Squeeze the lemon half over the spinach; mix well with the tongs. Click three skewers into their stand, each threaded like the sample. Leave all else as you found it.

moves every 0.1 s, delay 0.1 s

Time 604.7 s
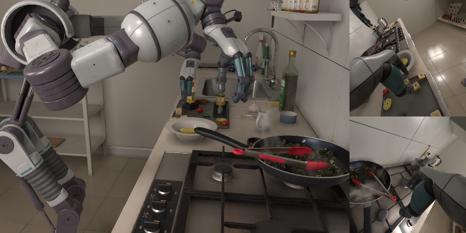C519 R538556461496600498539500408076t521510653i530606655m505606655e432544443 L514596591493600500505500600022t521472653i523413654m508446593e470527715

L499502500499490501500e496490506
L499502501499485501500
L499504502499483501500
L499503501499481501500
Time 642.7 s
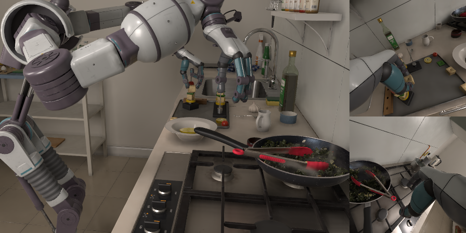C519 R538556461496600498539500408076t521510653i530606655m505606655e432544443 L529587631498599483400500510011t522463653i523419655m509445579e447510743

L545475525499506500500e498491500
L545475526500506499500e501494498
L544477525500506499500e504497496
L539481522500505499500e506498494
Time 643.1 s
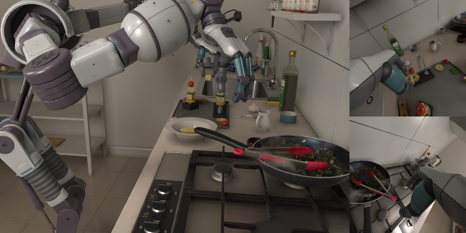C519 R538556461496600498539500408076t521510653i530606655m505606655e432544443 L548576642496598483402499519011t522463653i523419655m509445579e447508742

L532485518500504499500e506499494
L520492512e504501496
L511498507500501500500e502501498
L505499503500501499500e501500499
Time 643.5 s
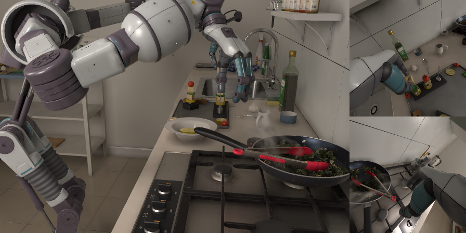C519 R539556461496600498539500408076t521510653i530606655m505606655e432543443 L559571649495598483403499524011t522463653i523419655m509445579e449507740

Le500500500
hold
hold
L499504499
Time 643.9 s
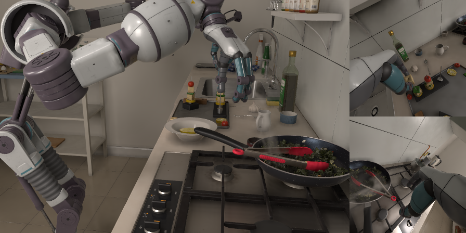C519 R538556461496600498539500408076t521510653i530606655m505606655e432543443 L560571649496598483403500525011t522463653i523419655m509445579e449507740

L499507499
L499511500
L500515501
L500526500
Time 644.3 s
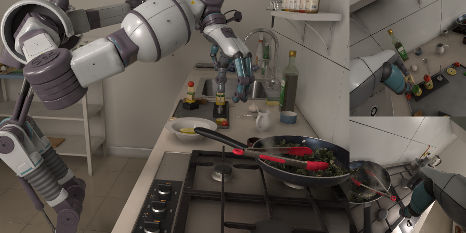C519 R538556461496600498539500408076t521510653i530606655m505606655e432543443 L560574649496598483403500525011t522463653i523419655m509445579e449509740

L500536500
L500541500e504516499
L500538500t502494499i501507499e503512499
L500525500t500498500i500502500e502509499
